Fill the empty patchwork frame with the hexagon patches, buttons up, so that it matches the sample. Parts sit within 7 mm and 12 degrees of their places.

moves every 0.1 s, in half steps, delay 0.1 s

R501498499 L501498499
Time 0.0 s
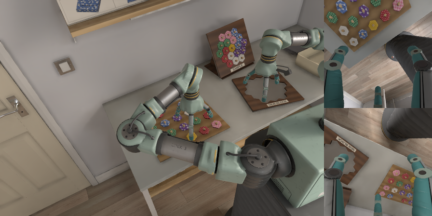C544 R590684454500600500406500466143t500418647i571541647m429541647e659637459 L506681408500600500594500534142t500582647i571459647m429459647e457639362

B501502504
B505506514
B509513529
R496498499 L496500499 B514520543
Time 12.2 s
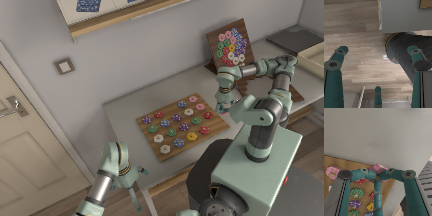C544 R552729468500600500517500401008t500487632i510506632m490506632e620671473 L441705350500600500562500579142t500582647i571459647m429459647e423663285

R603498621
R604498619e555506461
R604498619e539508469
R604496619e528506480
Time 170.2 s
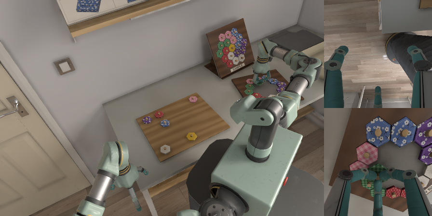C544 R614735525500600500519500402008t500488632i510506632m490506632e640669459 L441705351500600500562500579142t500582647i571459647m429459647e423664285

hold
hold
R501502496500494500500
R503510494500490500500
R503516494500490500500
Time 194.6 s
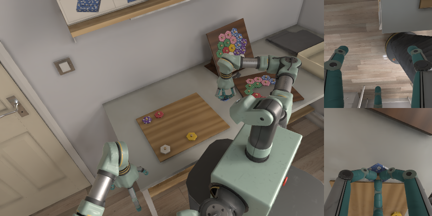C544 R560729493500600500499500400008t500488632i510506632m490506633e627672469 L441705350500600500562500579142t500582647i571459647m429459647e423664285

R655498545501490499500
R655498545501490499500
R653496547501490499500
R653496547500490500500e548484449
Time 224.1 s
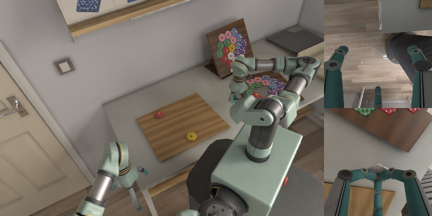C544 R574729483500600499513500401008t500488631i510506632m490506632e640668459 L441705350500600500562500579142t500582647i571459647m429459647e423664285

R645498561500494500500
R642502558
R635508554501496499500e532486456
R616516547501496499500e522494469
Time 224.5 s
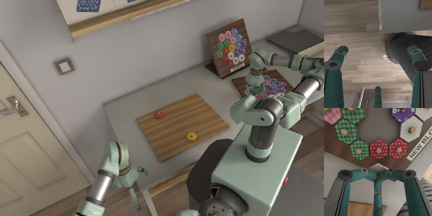C544 R598729494499600499515499401008t500488631i510506632m490506632e651664448 L441705351500600500562500579142t500582647i571459647m429459647e423664285

R595522537e514500480
R567522526e507502490
R543518517501498499500
R521508507
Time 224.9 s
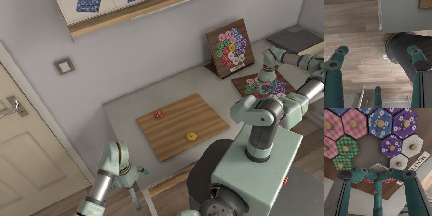C544 R616733502500600499517499401008t500488631i510506632m490506632e654663443 L441705351500600500562500579142t500582647i571459647m429459647e423664285

hold
hold
R500498497
hold
hold
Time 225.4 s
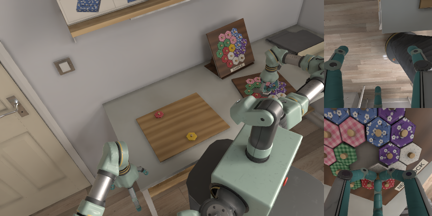C544 R619735503500600500518500402008t500488631i510506632m490506632e654664443 L441705351500600500562500579142t500582647i571459647m429459647e423664285

R500504497
R499510496
R499516496
R499518496
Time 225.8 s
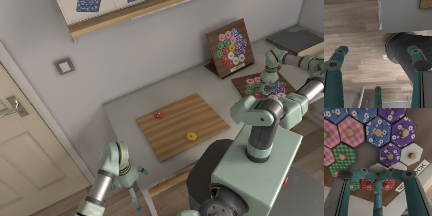C544 R618736503500600500518500402008t500488631i510506632m490506632e654664443 L441705351500600500562500579142t500582647i571459647m429459647e423664285

R500516497
R500514497
R500510497
R500508494
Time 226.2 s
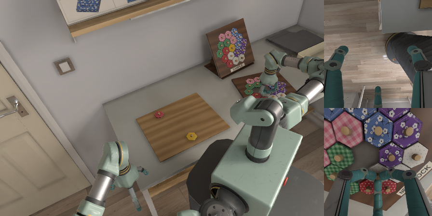C544 R618739503500600500518500402008t500488631i510506632m490506632e654665444 L441705351500600500562500579142t500582647i571459647m429459647e423664285

R499504493
hold
Ri493496495m507496496
Rt500505497i492496494m508495495
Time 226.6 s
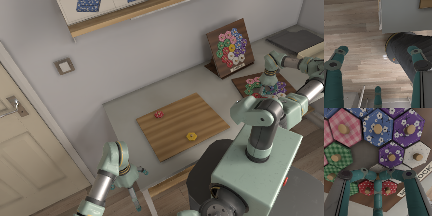C544 R618740502500600500518500402008t500487631i510506632m490506632e654665444 L441705350500600500562500579142t500582647i571459647m429459647e423664285

Rt500506497i491495493m509494494
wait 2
Rt500503498i495497497m504497497
Rt500500499i499500500m501500500
Rt500498500i501501500m499501500
Rt500497500i503502500m498502500
Rt500496500i503502500m497502500
Rt500495500i505503500m494503500
R500496497t500497501
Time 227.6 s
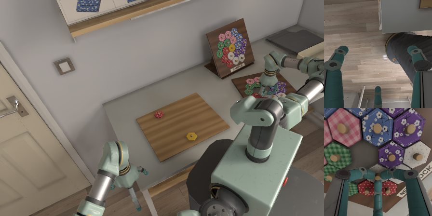C544 R618740502500600500518500402015t500483631i513507632m487507632e654665444 L441705351500600500562500579142t500582647i571459647m429459647e423664285

Rt500498501
Ri502501501m499501501
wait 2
R501496499
R501494499
R500490497
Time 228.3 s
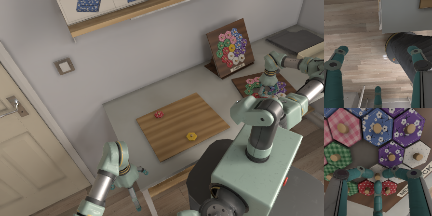C544 R618740502500600500518500402023t500480632i517510633m483510633e654665443 L441705351500600500562500579142t500582647i571459647m429459647e423664285

R500484497
R500474497
R490462496
R470450493
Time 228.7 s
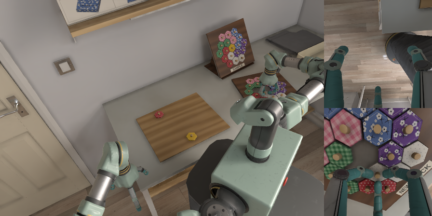C544 R618738502500600500518500402023t500480632i517510633m483510633e654664443 L441705351500600500562500579142t500582647i571459647m429459647e423664285

R438448489500498500500e487500518
R404454487500496500500
R375468484500494500500
R357482480500492500500
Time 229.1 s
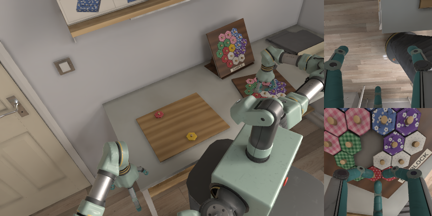C544 R610731501500600500519500402023t500480632i517510633m483510633e652664445 L441705350500600500562500579142t500582647i571459647m429459647e423664285

R347492479500492500500
R343496477501490501500
R343498477501492501500
R344498476500492500500
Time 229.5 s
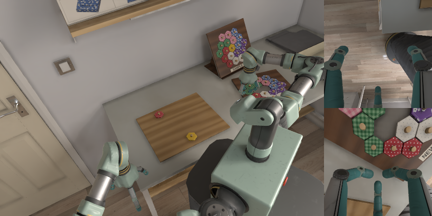C544 R585729498500600500523500403023t500480632i517510633m483510633e642667457 L441705351500600500562500579142t500582647i571459647m429459647e423664285

R344496476499492501500
R343496477499492501500
R343496477500492500500
R343496477500492500500e359528563
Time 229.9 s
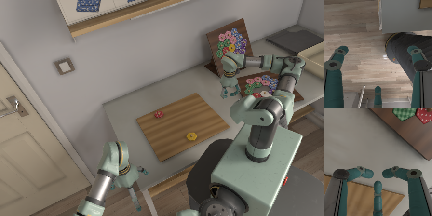C544 R559729494500600500528500404023t500480632i517510633m483510633e625673470 L441705351500600500562500579142t500582647i571459647m429459647e423664285

R343496477501490501500
R343496477501490501500
R343496477501492501500
R344498479500492500500
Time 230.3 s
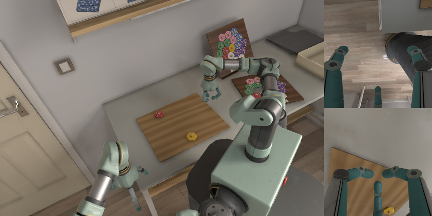C544 R532729491500600500533500406023t500480632i517510633m483510633e601678480 L441705351500600500562500579142t500582647i571459647m429459647e423664285

R344496479500492500500
R344498479501492501500
R344496476501492501500
R344498476501492501500
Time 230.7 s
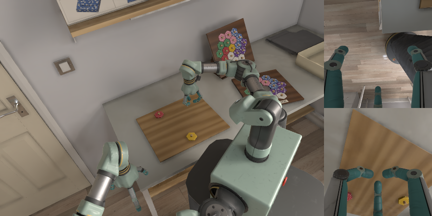C544 R505729487501600499537499407023t500480632i517510633m483510633e575679482 L441705350500600500562500579142t500582647i571459647m429459647e423664285

R348496477501492501500
R353498479501492501500
R367498481501492501500
R387500484
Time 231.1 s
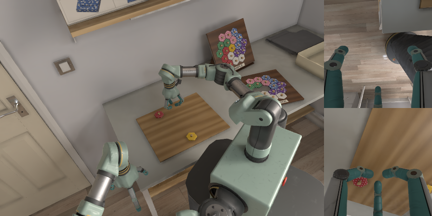C544 R479729484501600500541499409023t500480632i517510633m483510633e549678478 L440705350500600500562500579142t500582647i571459647m429459647e423664285

R416498488501494501500
R446498492
R472498495
R489500497
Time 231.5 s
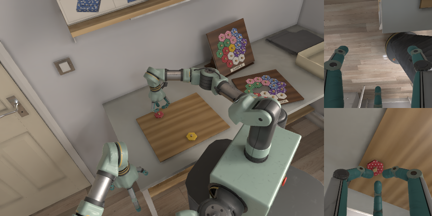C544 R462729481501600500545500411023t500480632i517510633m483510633e532676470 L440705350500600500562500579142t500582647i571459647m429459647e423664285

hold
hold
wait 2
R503508500
R503522500
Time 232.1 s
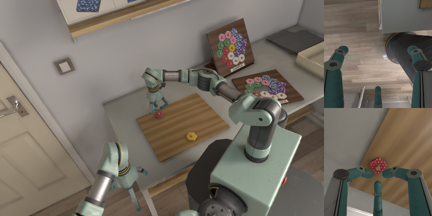C544 R461729481500600500545500411023t500480632i517510633m483510633e530676469 L440705350500600500562500579142t500582647i571459647m429459647e423664285

R503536500
R503540500
R503538500
R504532499
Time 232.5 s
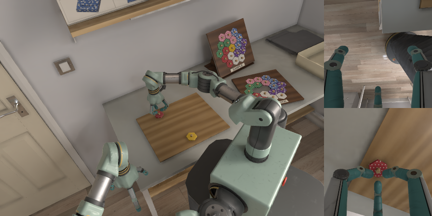C544 R461734481500600500545500411023t500480632i517510633m483510633e530679469 L440705350500600500562500579142t500582647i571459647m429459647e423664285

R504522499
R504514499
hold
hold
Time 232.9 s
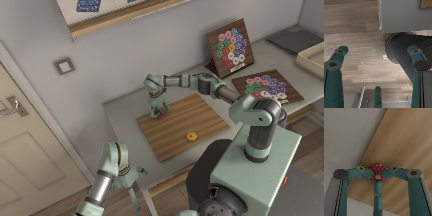C544 R461739481500600500545500411023t500480632i517510633m483510633e530682468 L440705350500600500562500579142t500582647i571459647m429459647e423664285

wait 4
R501496499
hold
hold
hold
Rt500504500i496498500m504498500
Rt500505500m505498500
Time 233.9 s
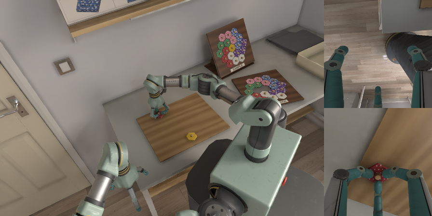C544 R461740481500600500545500411023t500480632i517509633m483509633e530682468 L440705350500600500562500579142t500582647i571459647m429459647e423664285

Ri495498500m505497500
Rt500504501i495497500m505497500
Rt500504501i496497500m505497500
Rt500504500i495497500m505497500
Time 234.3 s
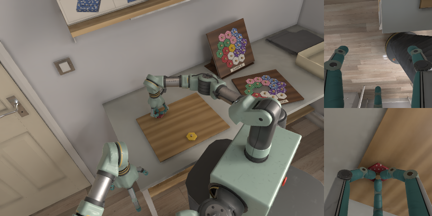C544 R461740481500600500545500411011t500486633i511507633m489506633e530682468 L440705350500600500562500579142t500582647i571459647m429459647e423664285

Rt500501499i497499498m503498498
Rt500504496i493496494m506496494
Rt500507494i490494491m510494490
hold
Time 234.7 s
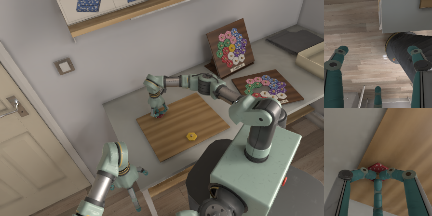C544 R461740481500600500545500411008t500487632i510506632m490505633e530682468 L440705350500600500562500579142t500582647i571459647m429459647e423664285

R504494499
R504482499
R507466499
R523452503
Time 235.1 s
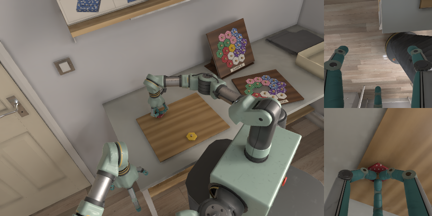C544 R461739481500600500545500411008t500487632i510506632m491505632e530682468 L440705350500600500562500579142t500582647i571459647m429459647e423664285

R548446508500502500500
R585450516499504501500e577488542
R618460523499506501500
R643476529499508501500
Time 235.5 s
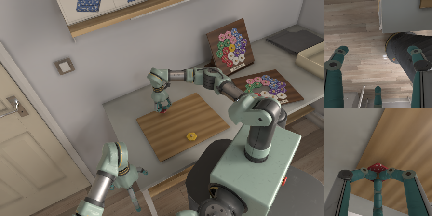C544 R469730483500600500544500410008t500487632i510506632m491505632e537678473 L440705350500600500562500579142t500582647i571459647m429459647e423664285

R657488531499510499500
R666496531499510499500
R666498531499510499500
R666498531499508499500
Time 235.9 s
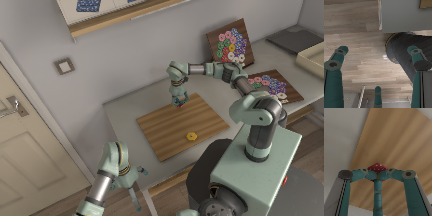C544 R495729488499600500539500408008t500487632i510506632m491505632e562678481 L441705350500600500562500579142t500582647i571459647m429459647e423664285

R666498531499508499500
R664496533500508500500
R664498533500510500500
R666498531500510500500
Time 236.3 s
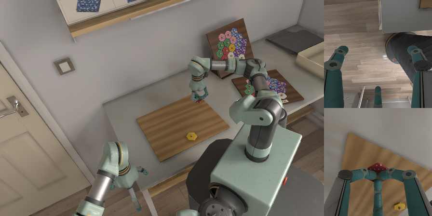C544 R523729494499600500534500406008t500487632i510506632m491505632e589678482 L441705350500600500562500579142t500582647i571459647m429459647e423664285

R666498531499510499500
R664498530500510497500
R663496531500510497500
R663496531501508499500
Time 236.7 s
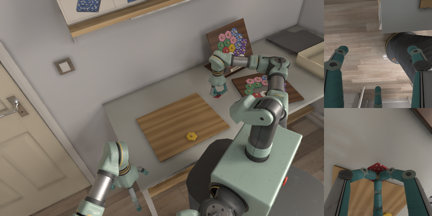C544 R550729500500600500529500404008t500487632i510506632m491505632e614675476 L441705350500600500562500579142t500582647i571459647m429459647e423664285

R663496531500508500500
R664498530500508500500
R664498530500510500500
R659502530501510499500
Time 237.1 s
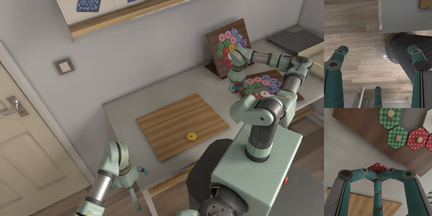C544 R578729506500600500524500403008t500487632i510506632m491505632e633671465 L441705351500600500562500579142t500582647i571459647m429459647e423664285

R652506529501510499500e558484447
R630516524
R608522519500506500500
R575522512
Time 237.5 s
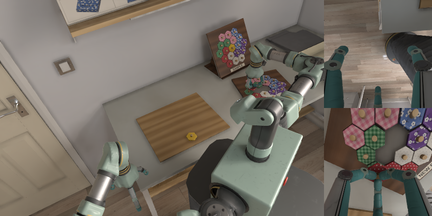C544 R602731511500600500519500402008t500487632i510506632m491505632e644667455 L441705351500600500562500579142t500582647i571459647m429459647e423664285

R547516507
R523508503
hold
hold
